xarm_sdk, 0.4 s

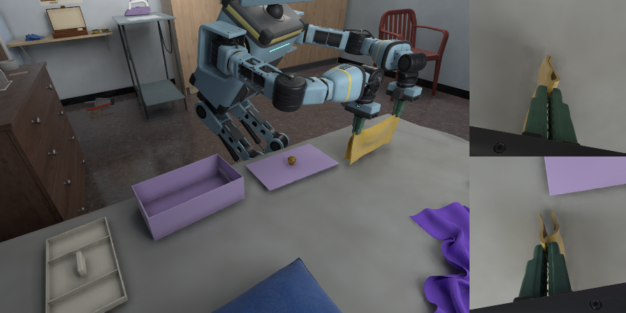R 571 -71 708, -1 -1 -100, -93 37 0, 4. L 664 154 712, -1 -1 -100, 93 -37 0, 4. Base. Camera 782 -1070 1220, -53 65 -55, 79 61 -6
right.set_servo_cartesian([571.2, -71.3, 708.2, 179.8, -1.0, -111.9])
right.set_gripper_position(31)
left.set_servo_cartesian([663.8, 154.0, 712.1, -179.8, 0.9, 68.0])
left.set_gripper_position(31)
base.move(0.0, 0.0, 0.0)

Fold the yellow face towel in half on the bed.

right.set_servo_cartesian([568.8, -29.5, 699.9, 180.0, -0.6, -109.8])
right.set_gripper_position(0)
left.set_servo_cartesian([652.3, 198.4, 707.5, -180.3, 0.6, 69.9])
left.set_gripper_position(10)
base.move(-0.1, -0.1, 0.0)
